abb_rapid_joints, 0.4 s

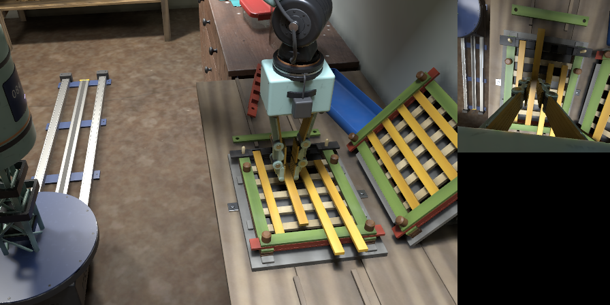R joints 29 53 90 1 36 -120, 783 -419 63, 0 1 -100, 100 0 0, 17. Torso joints 165. Camera 563 -1142 706, 10 77 -63, 99 -13 -1
MoveAbsJ [29.4,53.3,90.5,1.1,36.3,-120.3], vmax, fine, tool0;
g_MoveTo 16.5;
Set_torso [165.0];

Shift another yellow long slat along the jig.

MoveAbsJ [30.7,53.7,88.5,-3.5,36.5,-118.0], vmax, fine, tool0;
g_MoveTo 0.0;
